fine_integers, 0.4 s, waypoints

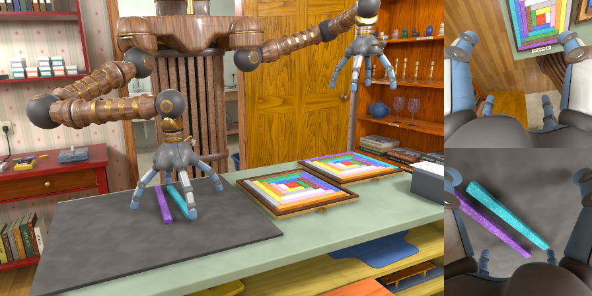R 604 -210 22, 0 0 -100, 100 8 0, 195, tips 0 -130 165, 129 0 166, 0 129 166, -129 0 166. L 465 553 297, 0 0 -100, 57 -82 0, 195, tips 0 110 179, 110 0 179, 0 -110 179, -110 0 179. Camera 1461 -349 418, -91 30 -27, 32 95 -4
60359,-20962,2199,-21290,-23059,29,19540,0,-13022,16496,12916,-2,16602,22,12944,16600,-12923,-11,16633,46503,55302,29735,29958,9398,-14,19540,0,10974,17884,10978,3,17881,-2,-10967,17887,-10982,4,17879

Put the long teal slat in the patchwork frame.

60376,-20932,1946,-21299,-23054,13,19540,0,-12822,16596,12816,-2,16602,22,12844,16600,-12823,-11,16633,46482,55297,29742,29960,9390,-19,19540,0,10974,17884,10978,3,17881,-2,-10967,17887,-10982,4,17879
